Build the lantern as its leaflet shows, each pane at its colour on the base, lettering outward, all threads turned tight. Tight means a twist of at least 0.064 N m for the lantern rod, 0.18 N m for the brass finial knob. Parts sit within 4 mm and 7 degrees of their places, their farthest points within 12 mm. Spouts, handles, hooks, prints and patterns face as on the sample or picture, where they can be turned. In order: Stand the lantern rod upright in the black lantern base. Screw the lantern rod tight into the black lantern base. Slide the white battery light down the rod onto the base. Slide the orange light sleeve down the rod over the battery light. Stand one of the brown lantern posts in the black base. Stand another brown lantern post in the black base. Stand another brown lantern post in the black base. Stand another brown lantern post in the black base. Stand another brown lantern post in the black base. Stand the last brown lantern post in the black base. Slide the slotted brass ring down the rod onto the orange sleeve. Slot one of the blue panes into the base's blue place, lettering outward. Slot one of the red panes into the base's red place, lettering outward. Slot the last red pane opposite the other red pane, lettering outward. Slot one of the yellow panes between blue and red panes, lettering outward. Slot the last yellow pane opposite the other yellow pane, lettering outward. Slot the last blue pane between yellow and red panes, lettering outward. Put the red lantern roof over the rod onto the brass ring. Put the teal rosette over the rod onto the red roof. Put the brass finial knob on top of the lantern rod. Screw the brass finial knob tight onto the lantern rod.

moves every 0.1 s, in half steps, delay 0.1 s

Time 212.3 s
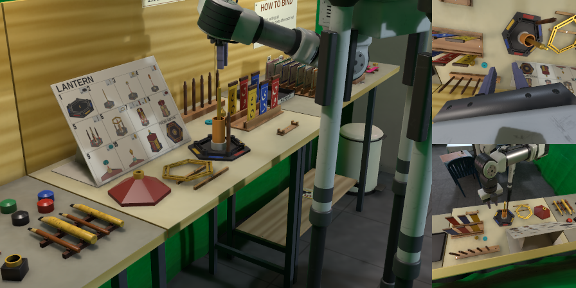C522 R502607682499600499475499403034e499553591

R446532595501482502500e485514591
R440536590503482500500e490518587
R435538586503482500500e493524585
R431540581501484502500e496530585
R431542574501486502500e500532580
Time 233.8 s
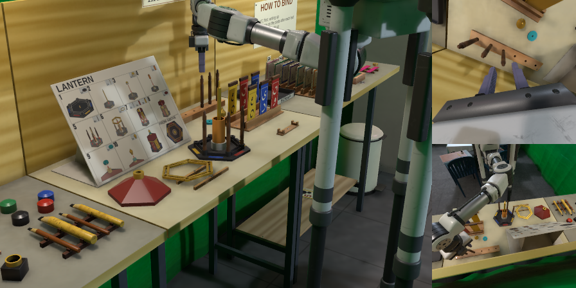C522 R485625744500600501504501400034e503569655

hold
hold
hold
R498514501501500502500
R498530501
R500544500
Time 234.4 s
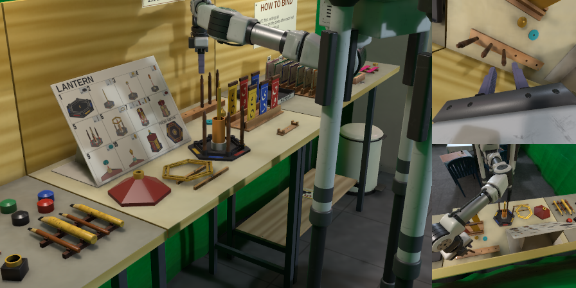C522 R485627744499600501504501400034e503569655

R500548500
R500546500
R500540500
R500530500
R500520500e500504500
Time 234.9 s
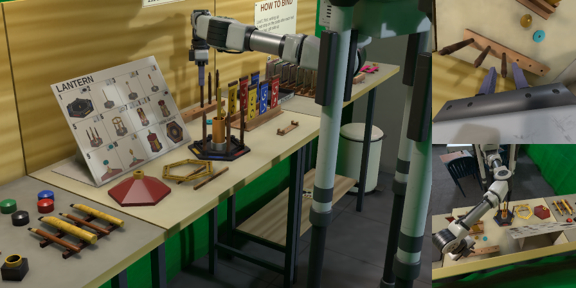C522 R485638744499600501504501400034e502576655

R500510500
hold
hold
R500500500500500500466
hold
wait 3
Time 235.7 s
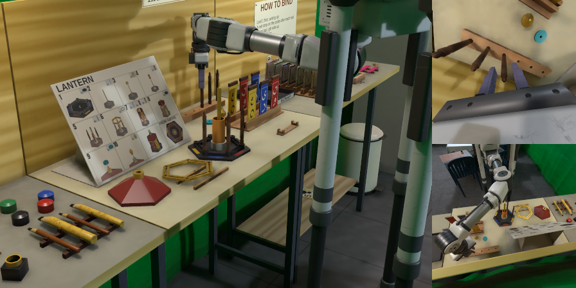C522 R485640744499600501504501400024e502576655

hold
hold
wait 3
R500486500
R500470497
R500458483500504500500
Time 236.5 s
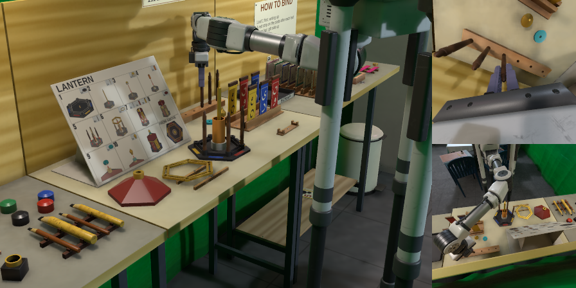C522 R485639744499600501504501400011e502576655

R499458461500508500500
R496470431500512500500e471470427
R497482405500516500500e465470404
R497490392499518498500
R498494390499518498500
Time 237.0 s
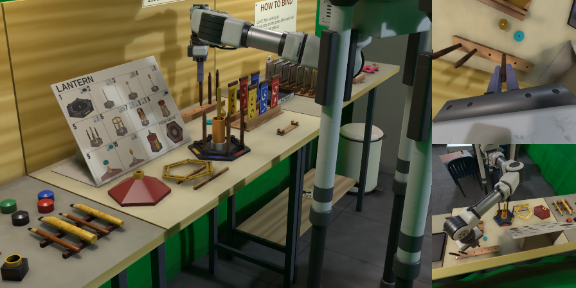C522 R484631728498600502494501400011e497569641

R496496391499518498500
R496498391499520498500e490486393
R496498391499520498500
R498498390500520500500
R496500391500520500500
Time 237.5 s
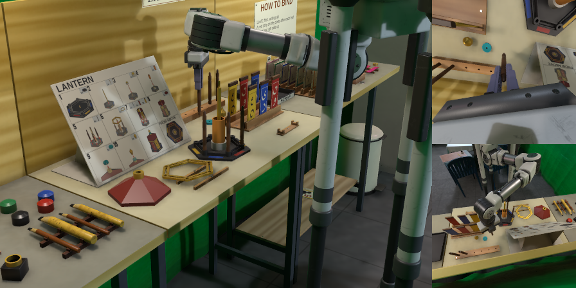C522 R483630700499600501477501403011e493566612

R496502391499518498500e515496396
R496504391497518500500e521492402
R497504392497518500500e525500404
R498506404499518498500e529502411
R498508417499514498500
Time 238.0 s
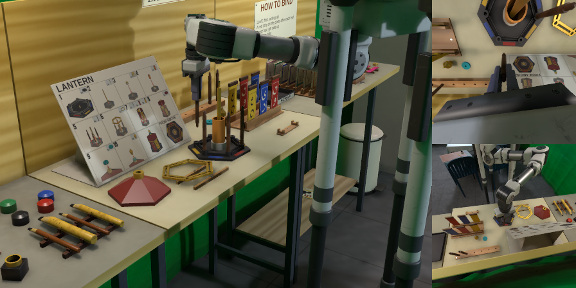C522 R482631671499600501461500408011e497565584

R497508440500510500500
R498508457500508500500
R498508471
R500510480498504501500
R500506490
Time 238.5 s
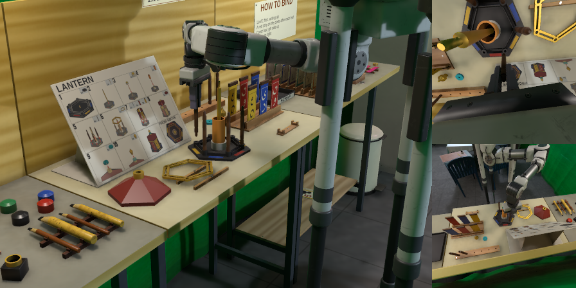C522 R482633658499600501454500411011e503567570

R499502496500500500500
R500500500
hold
hold
R500510500
R500520500
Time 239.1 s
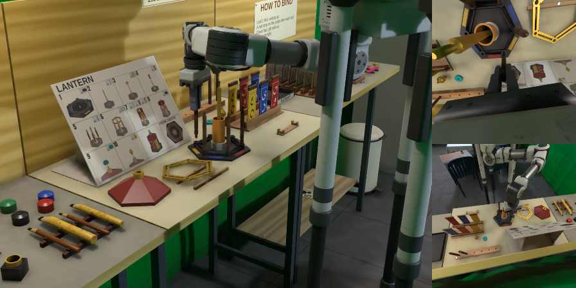C522 R482634657499600500453500412011e503567569

R500524500
R500522500
R500520500
R500518500
R500512500
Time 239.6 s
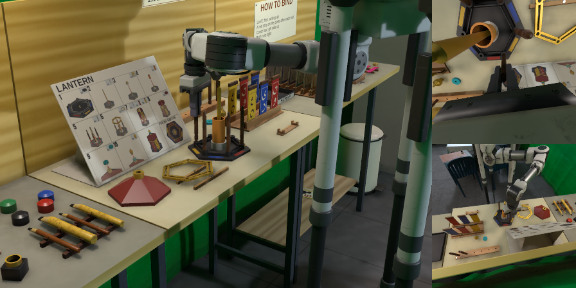C522 R482639657499600501453500412011e502570569

hold
R500502500
hold
R500502500500500500515
hold
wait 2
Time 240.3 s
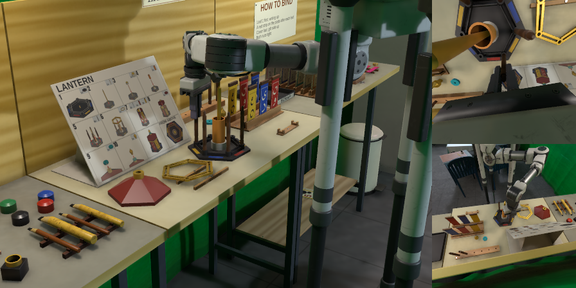C522 R482641657499600500453500412021e502571569

hold
hold
hold
hold
hold
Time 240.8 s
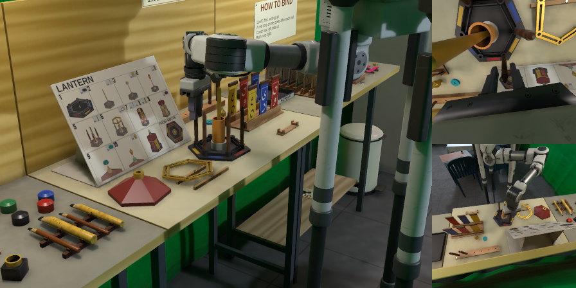C522 R482641657499600501453500412026e502571569

hold
R500484500e501488502
R500468500e504476499
R500452500
R501444502
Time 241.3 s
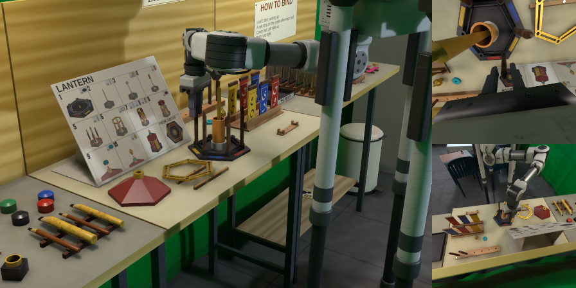C522 R482638658498600501453500412026e503569569

R501438512
R502440529500496500508
R505450561500490500500e482468556
R510466590499486498500e471474582
R510478607500484500500e469480598
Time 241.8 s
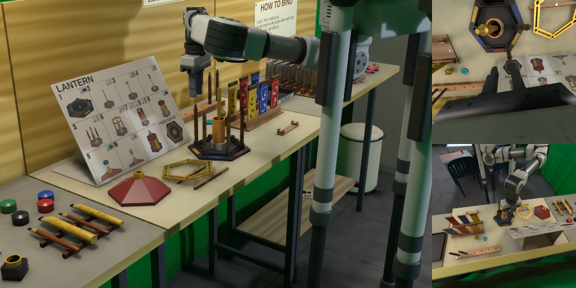C522 R482623664499600501456500410031e502562575

R511486612500482500500e472488603
R512492610500482500500e478492604
R512496610500482500500e483498608
R511500612500484500500e489502606
R511502612503484500500e494506606
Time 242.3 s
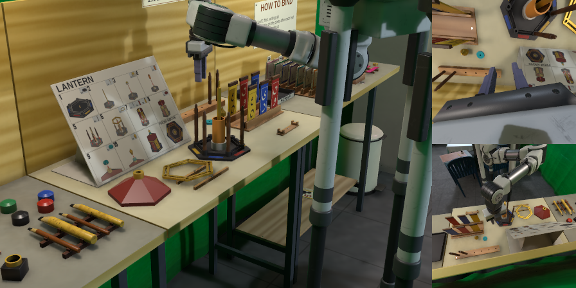C522 R485619692499600500471500404034e495559602

R511504612503482500500e502506606
R511506612501482502500e508510608
R511508612500484500500e515514611
R512510610500484500500e522516610
R511512609501482502500e528520608
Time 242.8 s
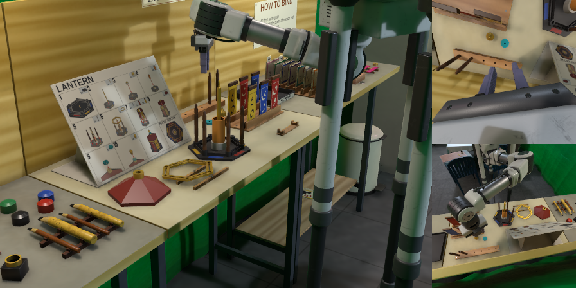C522 R489620722500600500486500401034e496561631

R510512607501484502500e537520607
R508514594503486500500
R506514578503488500500
R505512556501490502500
R503510540501494502500
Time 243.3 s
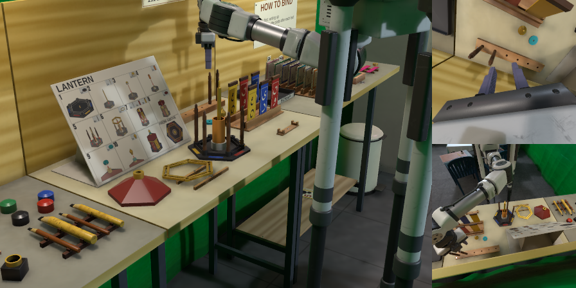C522 R491623747500600501500501400034e505566657

R500510527500496500500
R500512520
R501508512500498500500
hold
R500500500501500502500
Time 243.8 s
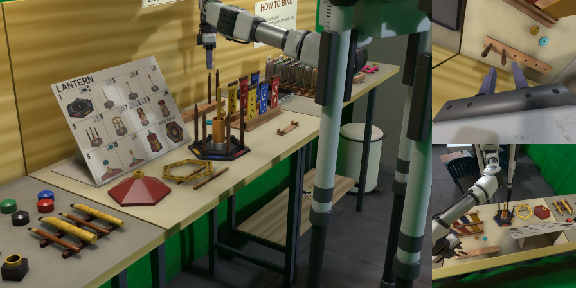C522 R492625755500600501504501400034e510570665

hold
hold
hold
R499514498
R499530498
R500546500
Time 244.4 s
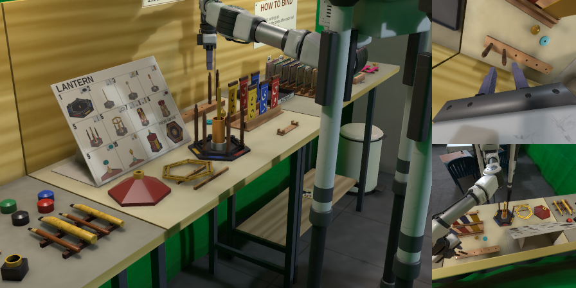C522 R492626755500600502504502400034e510570665

R500550500e497516500
R500546500
R500538500
R500530500
R500520500
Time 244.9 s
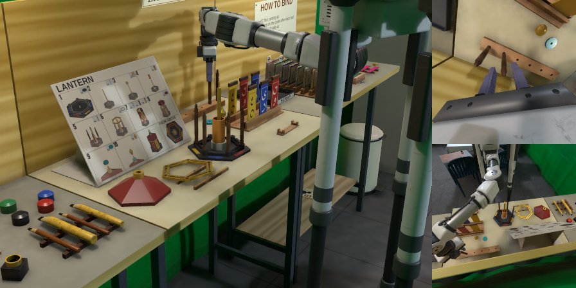C522 R492638755500600501504501400034e509575665

R500508500
hold
hold
R500500500500500500466
hold
hold
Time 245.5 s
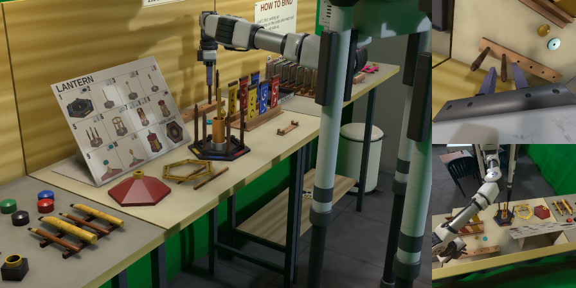C522 R492640755500600501504502400034e509576665

hold
hold
hold
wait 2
R500484500
R500466497
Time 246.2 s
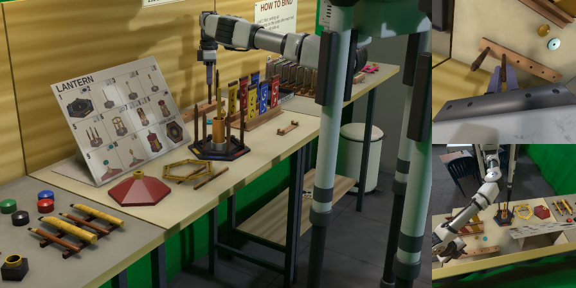C522 R492640755500600501504501400011e509576665

R503448488
R506440471
R513444440e467454435
R519456411e455452403
R523470393e456458391
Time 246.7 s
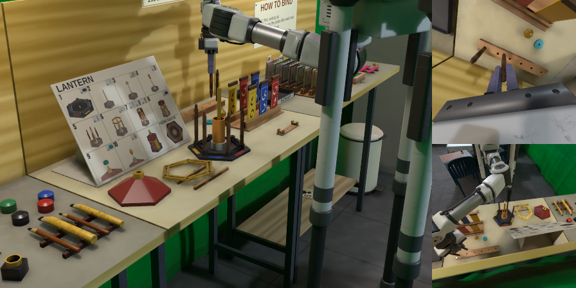C522 R494627746499600502504502400011e505569657

R525478389e463466390
R526486388e472472392
R526490388e479476391
R526496388e487478395
R526498388e493482393
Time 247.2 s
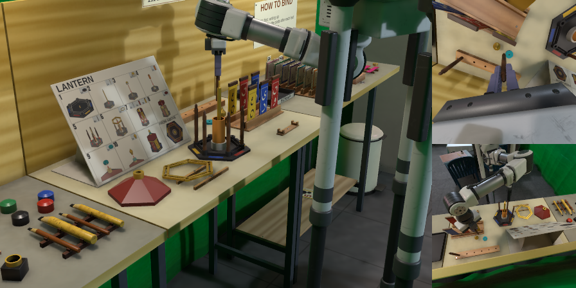C522 R500623717499600502503502400011e496559628

R525504386e498486394
R524506388e504490395
R525512389e509494396
R524516392e515498396
R522524399e519502406
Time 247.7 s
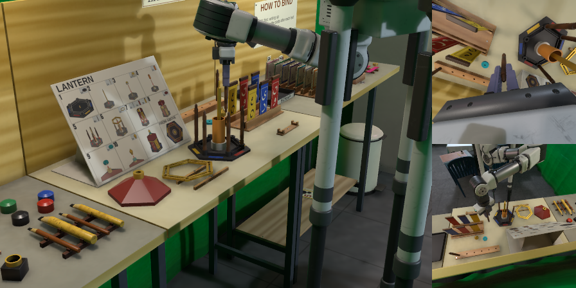C522 R507625685499600501503501400011e497556595

R520528413
R515530436
R509528458
R505524476
R503520488
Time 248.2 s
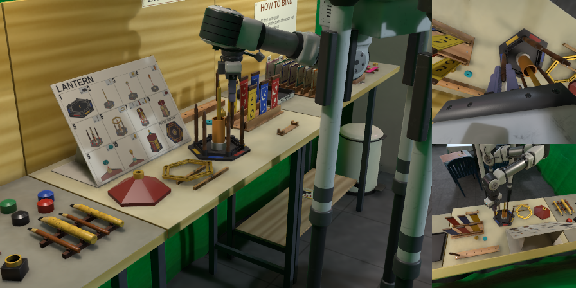C522 R510632670499600501504501400011e500558581

R502514496
hold
hold
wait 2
R499510498
R499518498
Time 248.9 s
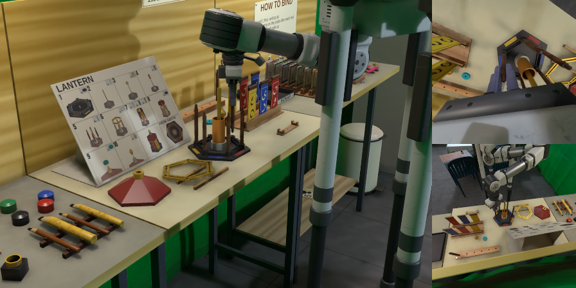C522 R511634669499600500504501400011e500559580

R500522500
R500520500
R500520500e498504504
R500520500e498502504
R500512500
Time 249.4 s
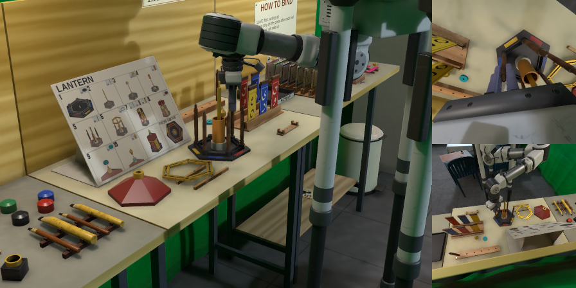C522 R510639669499600501504501400011e499562581

hold
hold
hold
hold
hold
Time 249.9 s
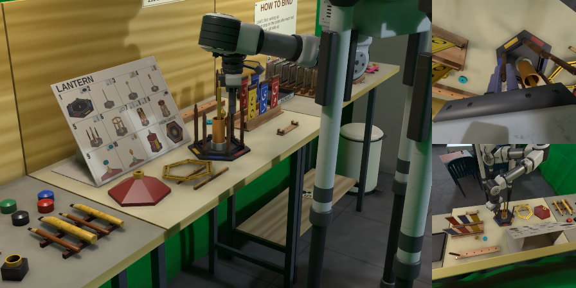C522 R510641669499600501504501400011e499562581

R500502500500500500515
hold
hold
hold
hold
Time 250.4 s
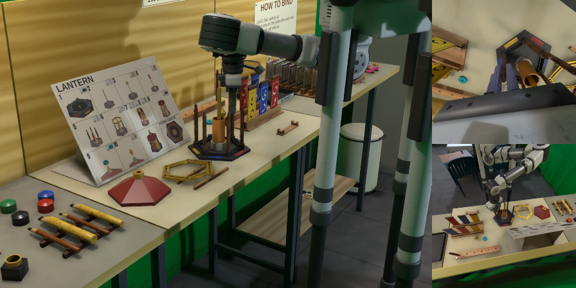C522 R510641669499600501504501400018e499562581

hold
hold
hold
hold
hold
